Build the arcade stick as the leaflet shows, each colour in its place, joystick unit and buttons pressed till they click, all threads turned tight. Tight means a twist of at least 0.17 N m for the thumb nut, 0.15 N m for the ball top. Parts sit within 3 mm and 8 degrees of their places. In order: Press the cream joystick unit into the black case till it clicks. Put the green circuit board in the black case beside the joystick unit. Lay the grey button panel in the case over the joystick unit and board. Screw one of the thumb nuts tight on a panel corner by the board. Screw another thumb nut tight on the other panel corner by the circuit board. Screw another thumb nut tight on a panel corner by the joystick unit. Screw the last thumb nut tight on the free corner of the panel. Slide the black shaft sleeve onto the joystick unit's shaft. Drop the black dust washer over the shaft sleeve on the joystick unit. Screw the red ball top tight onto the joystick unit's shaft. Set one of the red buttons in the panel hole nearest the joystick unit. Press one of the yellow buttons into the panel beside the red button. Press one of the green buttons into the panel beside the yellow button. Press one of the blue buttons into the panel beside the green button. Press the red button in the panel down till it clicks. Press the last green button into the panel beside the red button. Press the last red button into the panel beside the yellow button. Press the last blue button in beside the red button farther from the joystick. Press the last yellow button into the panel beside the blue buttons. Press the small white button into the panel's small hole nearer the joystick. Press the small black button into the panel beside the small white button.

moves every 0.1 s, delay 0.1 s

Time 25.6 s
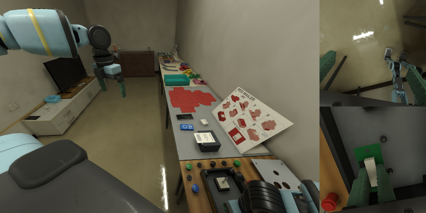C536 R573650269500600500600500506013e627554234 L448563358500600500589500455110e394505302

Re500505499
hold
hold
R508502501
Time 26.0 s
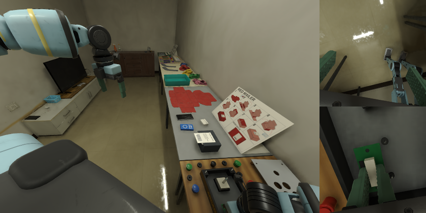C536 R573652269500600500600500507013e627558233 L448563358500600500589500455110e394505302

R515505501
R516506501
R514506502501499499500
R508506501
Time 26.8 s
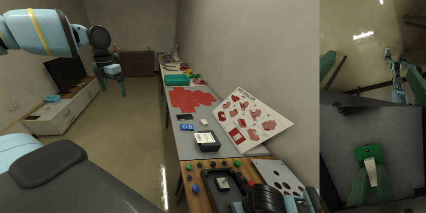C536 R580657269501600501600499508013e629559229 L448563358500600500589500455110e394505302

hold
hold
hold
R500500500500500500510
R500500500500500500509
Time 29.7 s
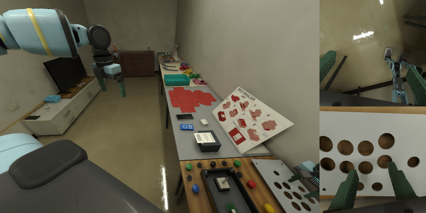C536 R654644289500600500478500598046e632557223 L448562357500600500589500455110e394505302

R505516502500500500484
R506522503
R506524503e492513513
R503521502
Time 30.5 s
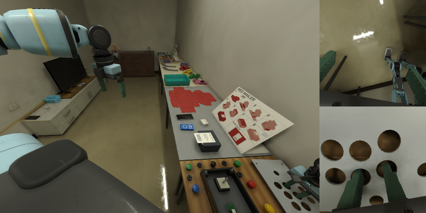C536 R657656290500600500478500598030e628565229 L448563358500600500589500455110e394505302

R499500500500500500470
hold
hold
hold
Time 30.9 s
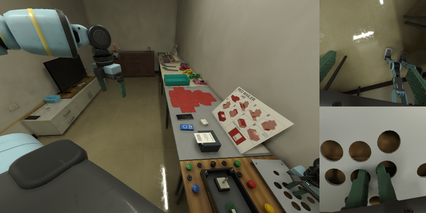C536 R657656290500600500478500598012e628565229 L448563358500600500589500455110e394505302

hold
hold
R500489500500499500500
R500476500
R497460500500498500500
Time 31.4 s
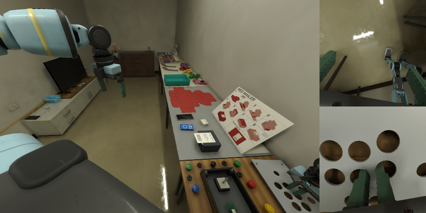C536 R657655290500600499478501597012e629564228 L448563358500600500589501455110e394505302

R489453498500498500500
R470461496500498500500
R451474493500498500500
R440485490500497500500
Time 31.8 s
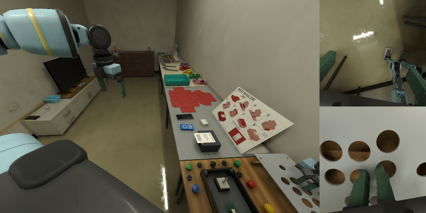C536 R650638289501600500475501597011e633553221 L448562358500600500589500455110e394505302

R436491490500498501500e503487491
R435496490e500491499
R435498490500499501500e498495505
R434499490500498501500e496497511
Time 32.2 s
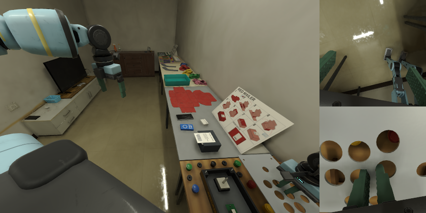C536 R627634286501600500473501596011e634548217 L448562357500600500589500455110e394505302

R435501490e495499516
R437501490500498500500e492500522
R440503491500497500500e490502525
R457511493e491507522
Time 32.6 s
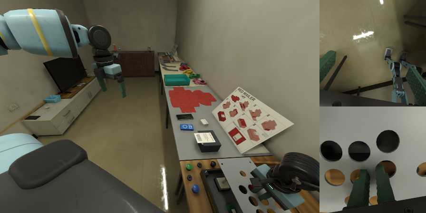C536 R595635281501600500470501596011e632547223 L448563358500600500589501455110e394505302

R477521496500498501500e493513515
R492525498e496515508
R499521501500500501500e497512505
R500513500e498508503
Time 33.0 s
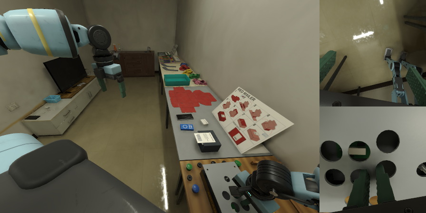C536 R582641279501600500467501595011e629552231 L448563358500600500589500455110e394505302

R500503500e500502500
Re500499499
hold
hold
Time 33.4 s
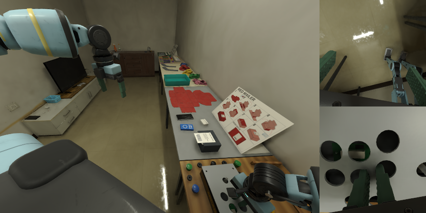C536 R582646279501600499468501595011e628554232 L448563358500600500589500455110e394505302

R500504500501500500500
R501508501502501500500
R501510501
R500510500
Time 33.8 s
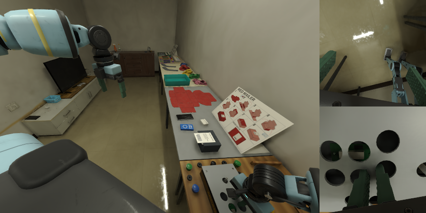C536 R583648280500600501469499595011e629555232 L448563358500600500589500455110e394505302

R500505500
hold
hold
R500500500500500501516
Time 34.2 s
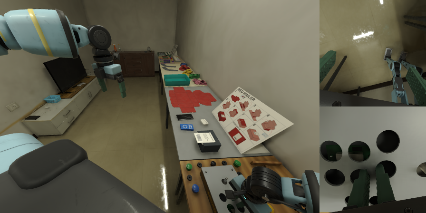C536 R583651279501600501469499595011e628557232 L448563358500600500589500455110e394505302

hold
hold
hold
R499496500
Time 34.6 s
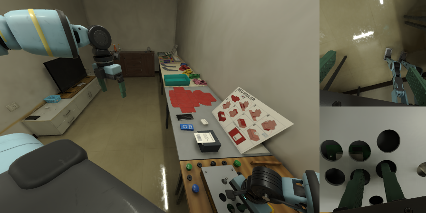C536 R583651280500600501469499595027e628557232 L448563358500600500589500455110e394505302

R500487500500499500500
R504479504500497500506
R510475511500493500500
R518477521500491500508
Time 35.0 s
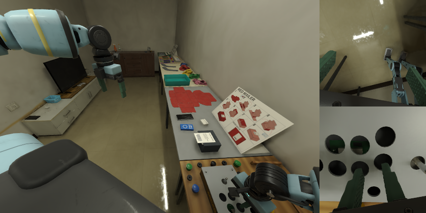C536 R584645281500600501465499594033e629554231 L448563358500600500589500455110e394505302

R527486531499492500500e497490507
R532496537499493500503e494497513
R534501540500493500500e492503515
R532507537500493500504
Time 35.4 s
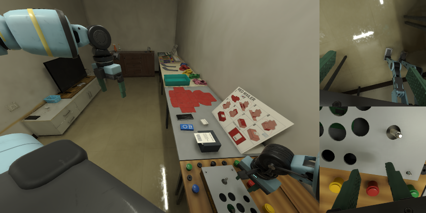C536 R596640294500600500454500589039e628550233 L448563357500600500589500455110e394505302

R528516532501491499500
R520523523500491499500
R510522513500493500500
R504517504501496500500
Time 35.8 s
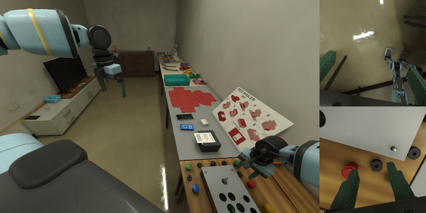C536 R607647307500600499444500583043e623556240 L448563358500600500589501455110e394505302

R501508500
R500502500500500499503
hold
hold
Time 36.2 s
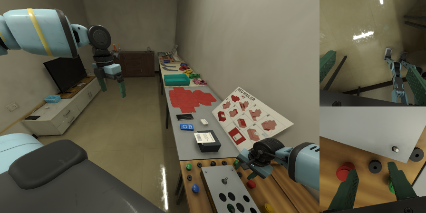C536 R607650308500600500442500581046e622559242 L448562358500600500589501455110e394505302

hold
hold
R503506502501500500495
R506513505501500500489
R506520505
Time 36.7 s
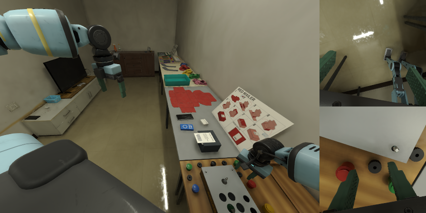C536 R607650308500600500442500581046e622559242 L448563358500600500589500455110e394505302

R505523504500499501500
R502520502
R501514501
hold
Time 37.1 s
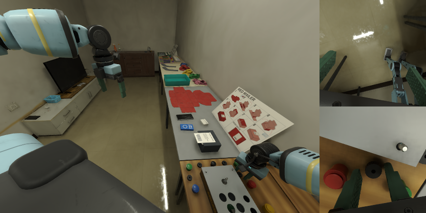C536 R610660309499600500441500581035e619566244 L448563358500600500589500455110e394505302

R499502500
hold
R500500500500500500484
hold
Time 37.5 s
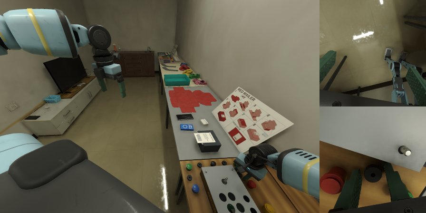C536 R610662310500600500441499581035e618567244 L448563358500600500589500455110e394505302

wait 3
R500500500500500500495
hold
hold
R500490500500501500500
R500478499500502500500
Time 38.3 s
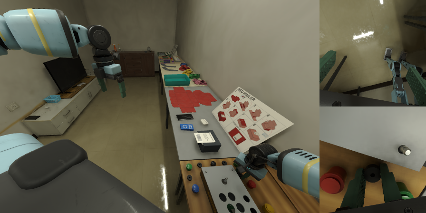C536 R610662310499600500441499581023e618567244 L448563358500600500589500455110e394505302

R500464498500504500500
R499458492499506500500e512471489
R497461478499507500500e517469479
R494470462499507500500
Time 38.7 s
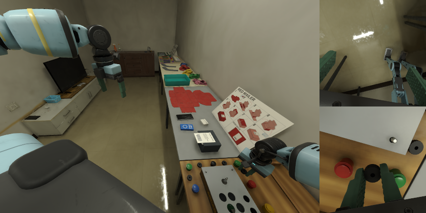C536 R610648308500600501446499584023e623558241 L448563358500600500589500455110e394505302

R493480451499506500500
R492485448500505500500
R491490447499505500500
R491492447499504500500
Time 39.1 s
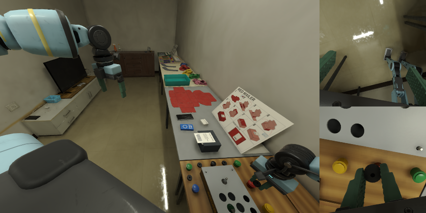C536 R607638292500600500453500588023e632549225 L448563358500600500589500455110e394505302

R492494447499504500500e511495457
R491496447499504500500e509497457
R492497449499506500500e506501457
R493502454499507500500e504508459
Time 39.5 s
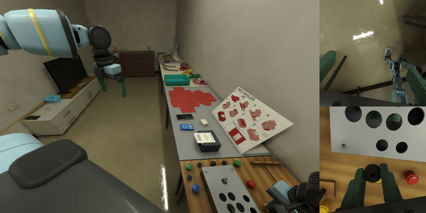C536 R602634266501600500460500592023e637547206 L448563358500600500589500455110e394505302

R495509474500505500500e501512477
R498517491e500512496
R500512500
hold
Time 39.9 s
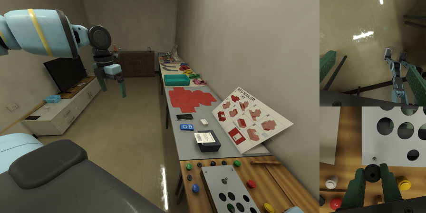C536 R600638253501600500467500594023e638551195 L448563358500600500589500455110e394505302

R500500500500501500500
hold
hold
R499507501
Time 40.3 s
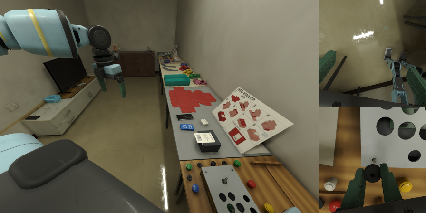C536 R600639253501600500468500595023e638552195 L448563358500600500589500455110e394505302

R498513502
R498514502
R498511501
R500507501
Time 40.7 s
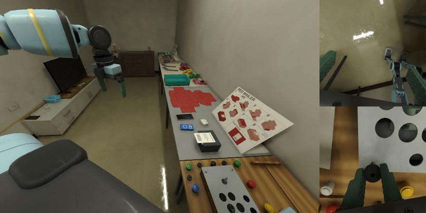C536 R599643253501600500468501595023e638553197 L448563358500600500589500455110e394505302

R501504501
R501503500
R501503500
R501503500
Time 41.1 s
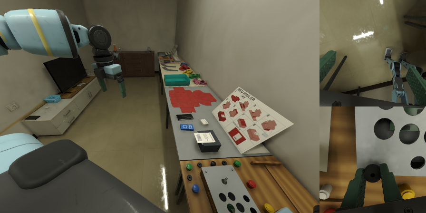C536 R600646254501600500468500595023e638554199 L448563358500600500589500455110e394505302

R500503500
hold
hold
hold
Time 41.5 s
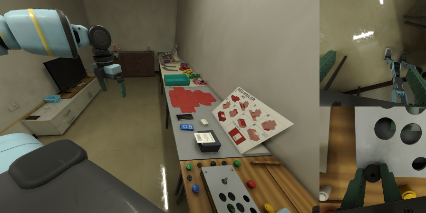C536 R600647254501600500468501595023e638555199 L448563358500600500589500455110e394505302

R500502500500522500500
R500504500500545500500
R500504500500552500500e500505499
R500502501501552500500e500503499
